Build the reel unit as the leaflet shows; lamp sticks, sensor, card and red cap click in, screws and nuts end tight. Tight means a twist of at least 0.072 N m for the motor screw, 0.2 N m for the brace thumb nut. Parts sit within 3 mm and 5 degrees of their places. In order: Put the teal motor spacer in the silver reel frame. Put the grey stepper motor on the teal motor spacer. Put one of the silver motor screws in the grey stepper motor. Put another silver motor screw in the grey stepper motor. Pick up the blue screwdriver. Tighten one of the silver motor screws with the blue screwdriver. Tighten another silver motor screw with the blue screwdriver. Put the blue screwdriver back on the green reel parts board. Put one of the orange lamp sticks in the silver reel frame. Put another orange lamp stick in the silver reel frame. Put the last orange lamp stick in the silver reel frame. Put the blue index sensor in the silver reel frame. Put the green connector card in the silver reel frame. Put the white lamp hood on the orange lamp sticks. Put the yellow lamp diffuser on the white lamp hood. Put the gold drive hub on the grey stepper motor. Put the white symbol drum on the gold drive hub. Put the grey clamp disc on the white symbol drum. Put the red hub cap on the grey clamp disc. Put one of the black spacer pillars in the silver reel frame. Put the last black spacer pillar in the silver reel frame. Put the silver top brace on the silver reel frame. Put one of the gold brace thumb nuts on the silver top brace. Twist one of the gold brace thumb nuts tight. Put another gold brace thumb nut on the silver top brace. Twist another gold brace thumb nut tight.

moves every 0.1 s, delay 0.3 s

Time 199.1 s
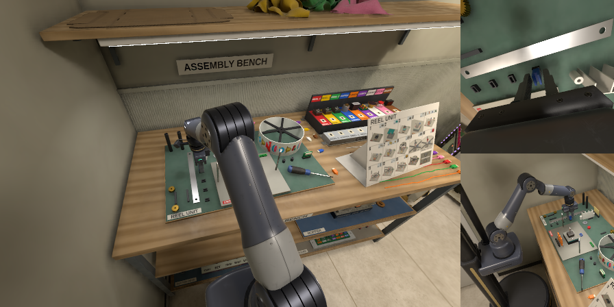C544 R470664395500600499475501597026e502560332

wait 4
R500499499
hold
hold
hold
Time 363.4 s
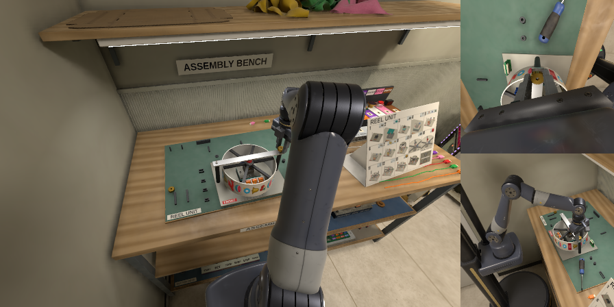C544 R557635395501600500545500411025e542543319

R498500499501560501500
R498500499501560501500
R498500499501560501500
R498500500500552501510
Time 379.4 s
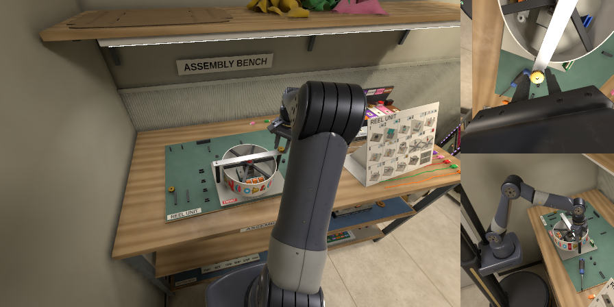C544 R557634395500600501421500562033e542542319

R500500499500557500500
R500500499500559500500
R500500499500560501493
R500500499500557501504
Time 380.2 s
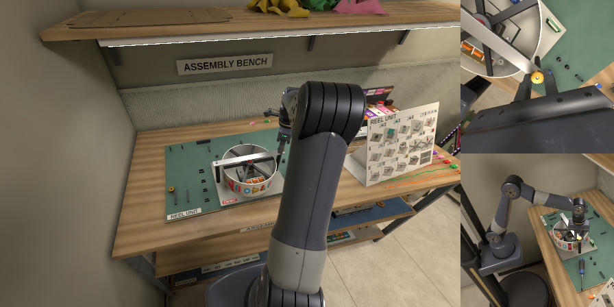C544 R557634395500600500541500591026e542542319

R500500498500519500500
R500500498500522500500
R500500498500536500500
R500500498500551500500
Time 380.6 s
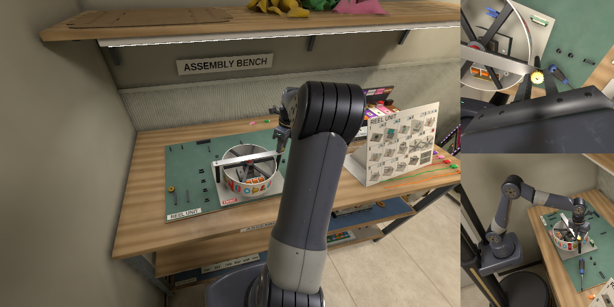C544 R557634395500600500567499574026e542542319

R500500498500558500500
R500500498500559501500
R500500498500559501500
R500500498500560500500
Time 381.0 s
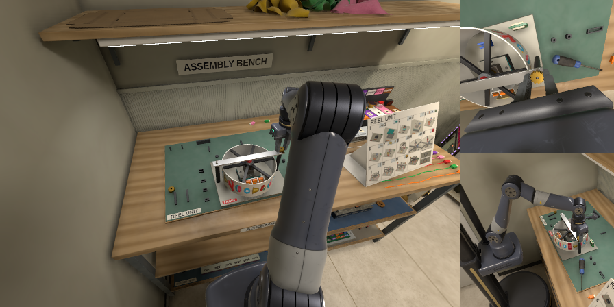C544 R557635395501600500598499522026e542543319

R499500498500560500500
R499500498500559501500
R499500498500560501500
R499500498500557501500
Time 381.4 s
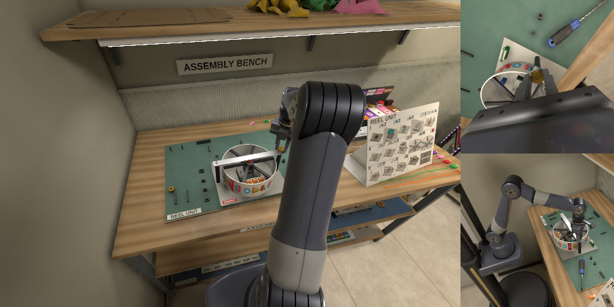C544 R557635395501600500579500438026e542543319

R499500498500543500500
R499500499500529500500
R499500499500522500500
R499500499500519501500
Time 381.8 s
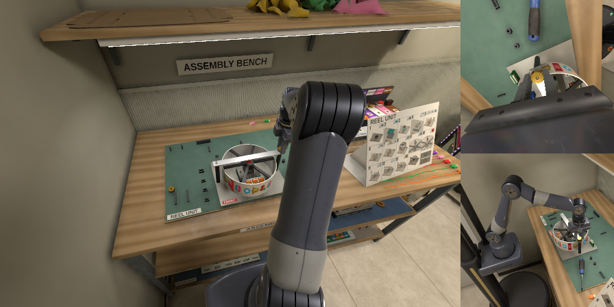C544 R557635395500600500506500400026e542543319

R499500499500519501500
R499500499500523500500
R499500499500537500500
R499500499500548500500
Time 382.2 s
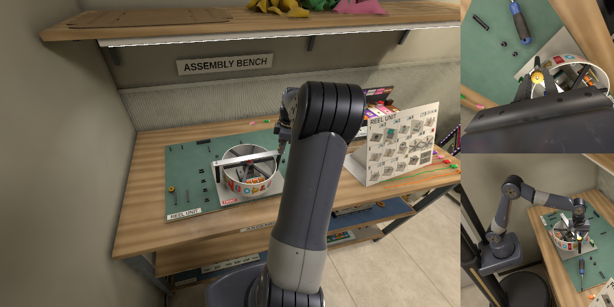C544 R557635395500600500473500404026e542543319

R499500499500541501500
R499500499501528501500
R499500499500521500500
R499500499500520500500
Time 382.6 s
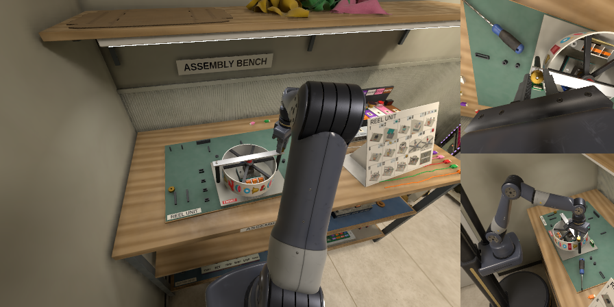C544 R557635395500600500425500433026e542543319

R499500499500519500500
R499500499500514500510
R499500499500487500507
R500499500500457500500
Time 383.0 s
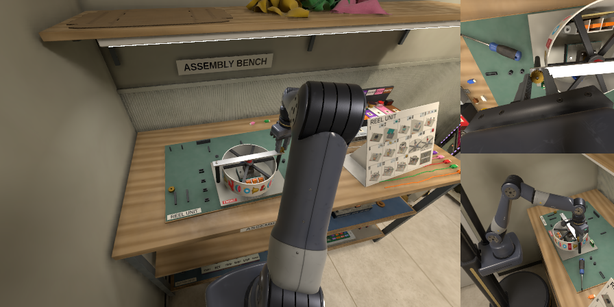C544 R557635395500600500408500461026e542543319

R501499500500443500500
R501499499500441500500
R500499499500439500500
R500499499500440500500
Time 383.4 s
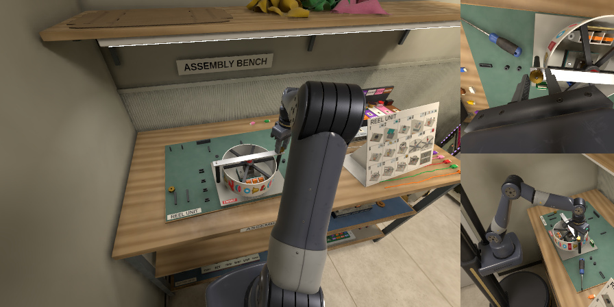C544 R557635395500600500425500434033e542543319

R500499499500441500500
R500499499500440500500
R500499499500440500500
R500499499500440500500
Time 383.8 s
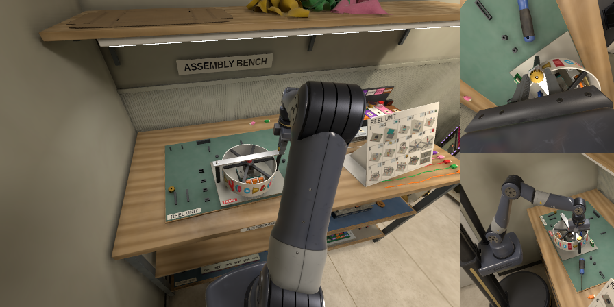C544 R557635395500600500505500400033e542543319

R501500499500440500500
R501500500500440500500
R500500500500439500500
R500499499500440500500
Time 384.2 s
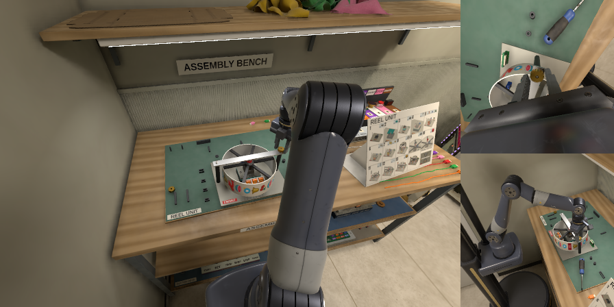C544 R557634395500600500574500432033e542542319

R500499499500440500500
R500499499500441499500
R500500499500441499500
R500499499500440500500
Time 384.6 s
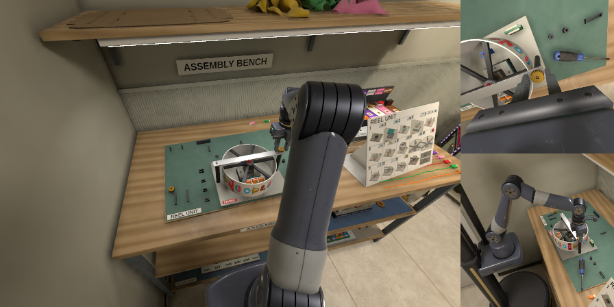C544 R557635395500600500596500527033e542543319

R500499499500441500500
R500499499500440500500
R500500499500440500500
R501500500500441500500
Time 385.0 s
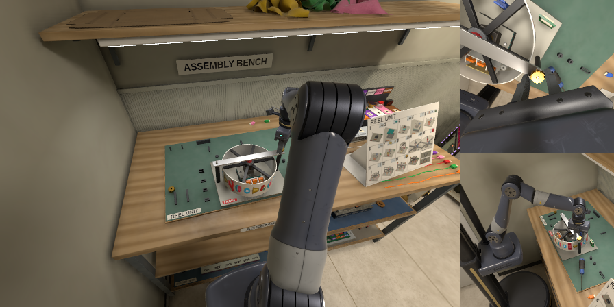C544 R557634395500600500541500591033e542542319

R500500500500441500500
R500499499500444500500
R500499499500464500500
hold
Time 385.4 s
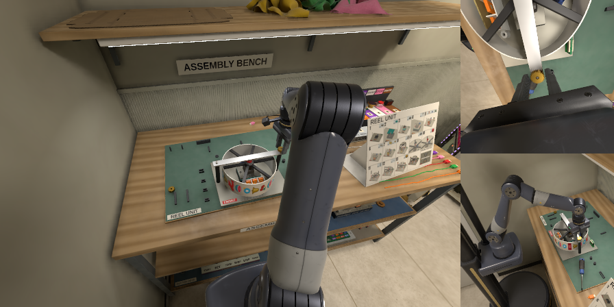C544 R557635395500600500454500589033e542543319

hold
hold
R500500499501525500489
R500500499501549500500
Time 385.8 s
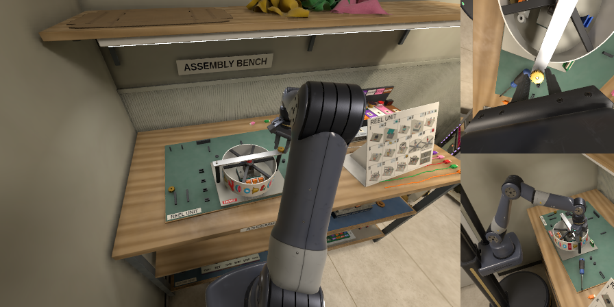C544 R557635395500600500421500562033e542543319

R500499499500559500500
R500499499500560500494
R501499499500559500500
R501499499500557501500
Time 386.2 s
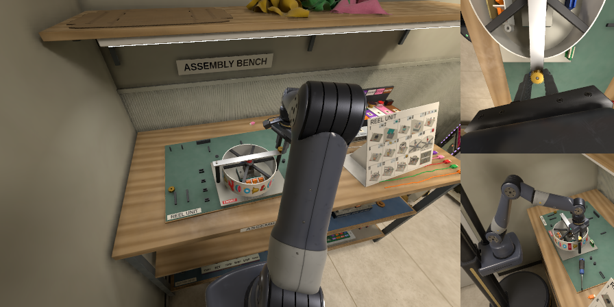C544 R557635395500600501458500591026e542542319

R501499499500544500500
R500499498500528500500
R500499498500521500500
R500499498500520500500
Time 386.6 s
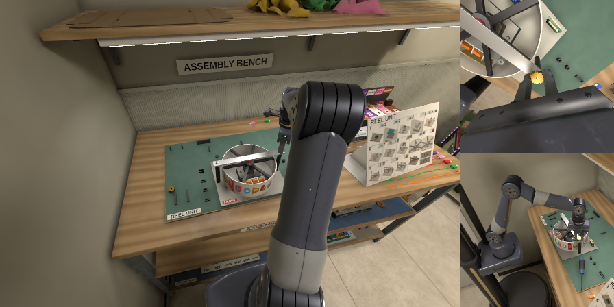C544 R557635395500600500540500592026e542542319

R500499498500520500500
R500499498500523500500
R500499498500536500500
R500499498500551500500
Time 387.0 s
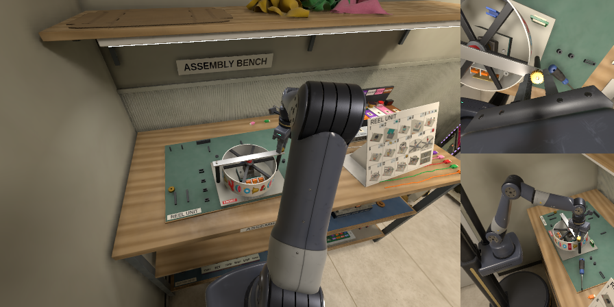C544 R557635395500600500568499574025e542543319

R500499498500558500500
R500499498500559501500
R500499498500560501500
R500499498500560500500
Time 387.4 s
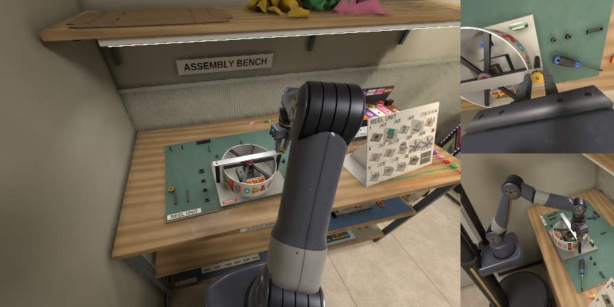C544 R557635395501600500598499522025e542543319

R499499498500559500500
R499499498500557500500
R499499498500544500500
R499499498500528501500
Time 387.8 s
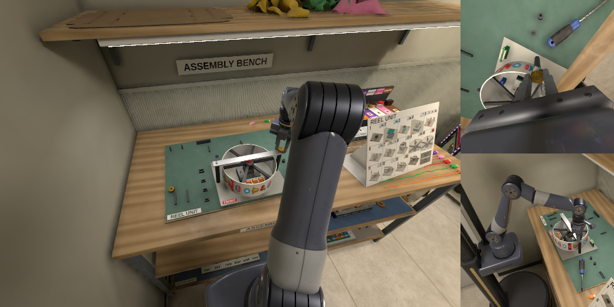C544 R557635395501600500578500438025e542543319

R499499498500522501500
R499499498500520500500
R499499498500519500500
R499499499500522500500
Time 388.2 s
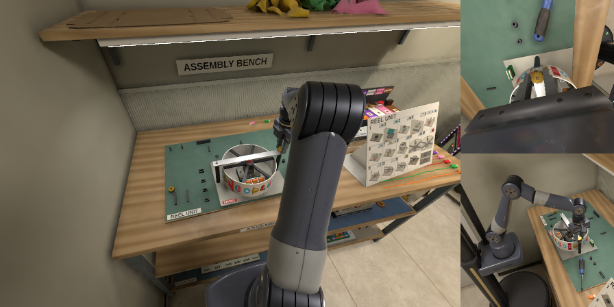C544 R557635395500600500531500405025e542543319

R499499499500536500500
R499499499501551500500
R499499499501559500500
R499499499501561501500
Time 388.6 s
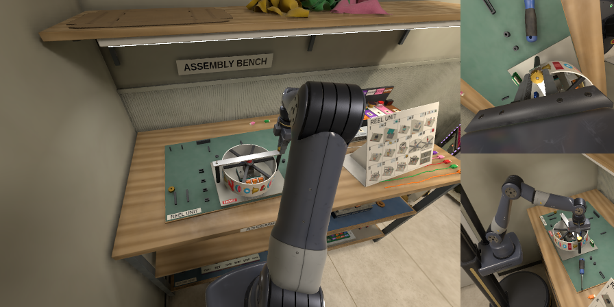C544 R557635395500600500498500400025e542543319

R499499499501560501500
R500499499500495500510
R500499499499469499507
hold
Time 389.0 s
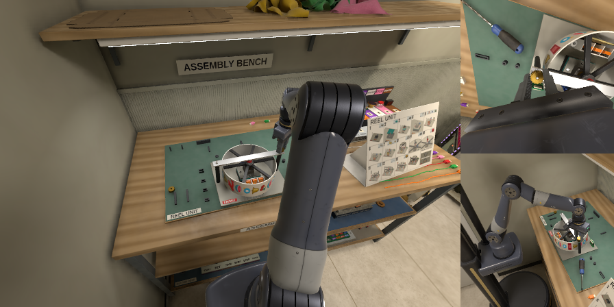C544 R557635395500600500423500437026e542543319

R500500499
R501500499
R501500499500501500467
hold
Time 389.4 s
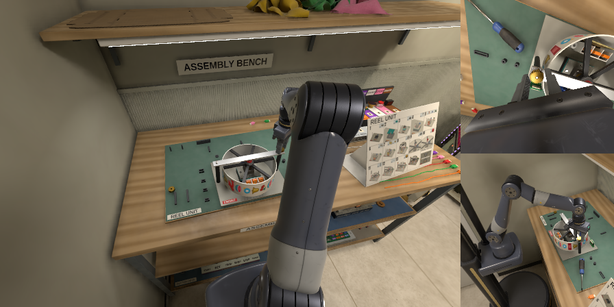C544 R557635395501600500434500425033e542543319

hold
hold
R500499499
R500498499500506500500
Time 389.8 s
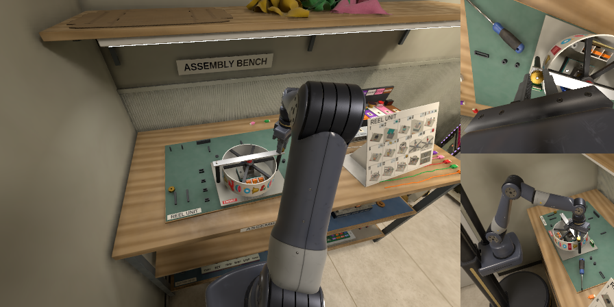C544 R557635395501600500434500425026e542543319

R500498499500512500500
R500497499501511500500
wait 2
R500497499500505500500
R500497499500509500500
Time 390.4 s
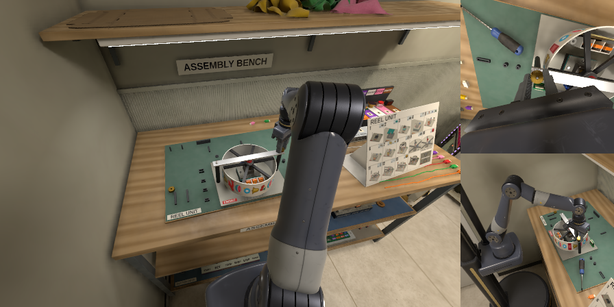C544 R557635395501600499426500433025e542543319

R500498499500511500500
R500498499500510500500
R500498499500507500500
hold
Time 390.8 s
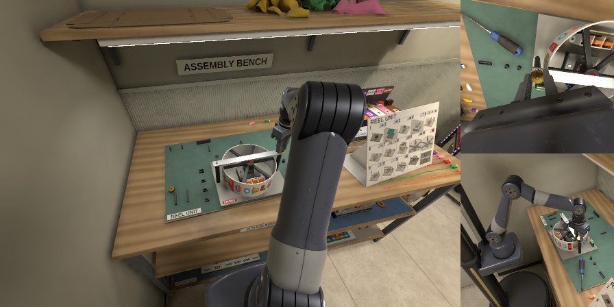C544 R557635395501600500421500438025e542543319

hold
R500499499500500500500
hold
hold
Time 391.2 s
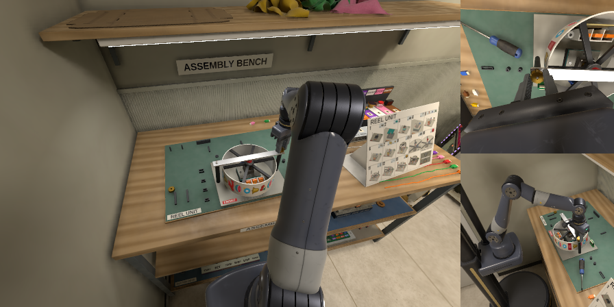C544 R557635395501600500416500445025e542543319

hold
R500499499500500500511
hold
hold
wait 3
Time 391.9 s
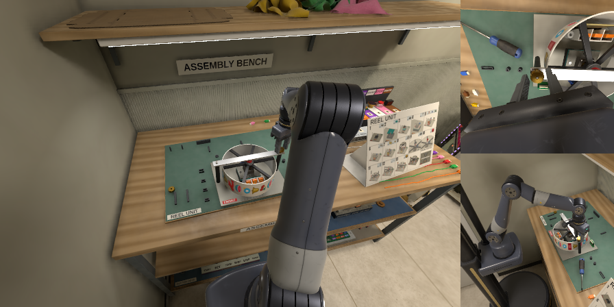C544 R557635395501600499416500445036e542543319

R500488499500501500500
R499476499
R494470498501495500500
R486474495501488500504
R477485493500481500500
R469496492499474501500
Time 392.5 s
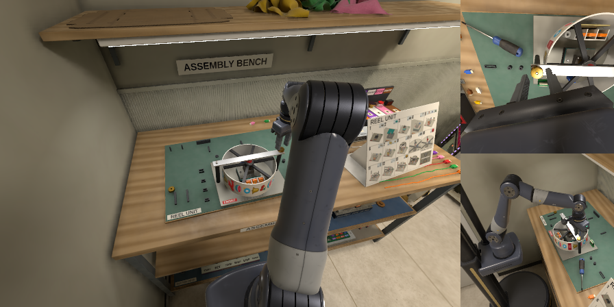C544 R557630395501600499416500446036e541542317

R462503491499469501500
R458504489500465500500
R456504488500463500500
R455504489500462501500
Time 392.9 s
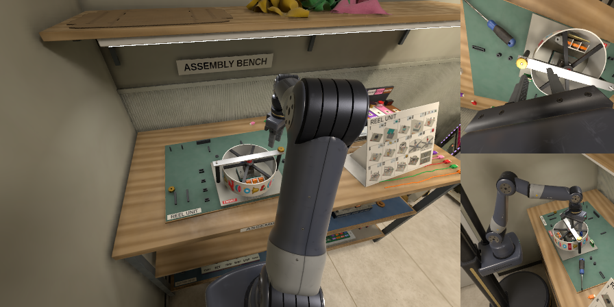C544 R547623393500600500433500426040e538539313

R456504489500463501500
R455503489500463500500
R455503488500462500500
R456504488500463501500
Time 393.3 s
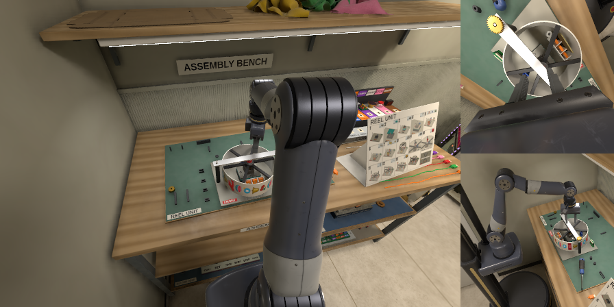C544 R526625388500600500489500401040e531537310

R456504489500463501500
R455504489500462501500
R454504489500462500500
R456504489500463500500
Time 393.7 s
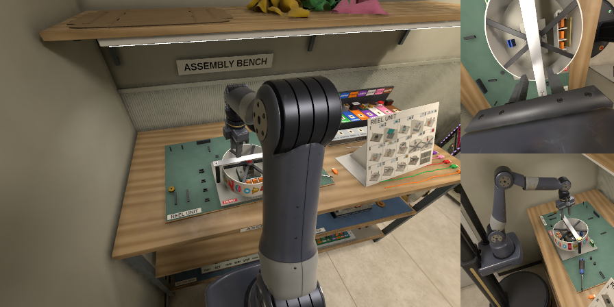C544 R507627383500600500543500410040e525536307

R455504488499462501500
R456504488499462501500
R456504489500463500500
R455503489500462500500
